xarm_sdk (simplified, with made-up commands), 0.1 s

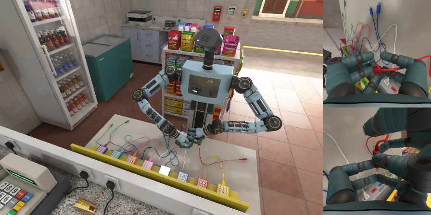R 375 8 133, -17 71 -69, 18 71 68, 3, tips 19 -9 106, 19 10 107, -19 4 109, -19 -4 109. L 327 -16 145, 8 -71 -70, -14 68 -71, 9, tips 19 12 109, 19 -13 109, -19 -14 110, -19 15 110. Base. Camera 1133 87 1013, -75 -28 -61, -35 94 0
right.set_servo_cartesian([374.7, 8.0, 133.5, 135.1, -14.1, 179.6])
right.set_gripper_position(20)
right.move_thumb(18.6, -9.3, 106.3)
right.move_index(18.6, 9.5, 106.9)
right.move_middle(-18.6, 4.3, 109.0)
right.move_ring(-18.6, -4.5, 108.7)
left.set_servo_cartesian([327.1, -16.3, 145.0, -134.3, -2.8, -171.2])
left.set_gripper_position(71)
left.move_thumb(18.6, 12.4, 108.9)
left.move_index(18.6, -13.1, 108.7)
left.move_middle(-18.6, -14.4, 109.7)
left.move_ring(-18.6, 15.4, 109.9)
base.move(0.0, 0.0, 0.0)

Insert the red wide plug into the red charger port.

right.set_servo_cartesian([374.7, 8.4, 133.4, 135.1, -14.1, 179.6])
right.set_gripper_position(0)
right.move_thumb(18.5, 4.7, 94.2)
right.move_index(18.6, -11.3, 85.1)
right.move_middle(-18.6, -18.5, 82.1)
right.move_ring(-18.6, 17.6, 82.7)
left.set_servo_cartesian([327.2, -16.4, 144.9, -134.3, -2.8, -171.2])
left.set_gripper_position(4)
left.move_thumb(18.6, 7.3, 108.9)
left.move_index(18.6, -8.1, 108.8)
left.move_middle(-18.6, -15.9, 108.8)
left.move_ring(-18.6, 16.6, 109.4)
base.move(0.0, -0.1, 0.0)
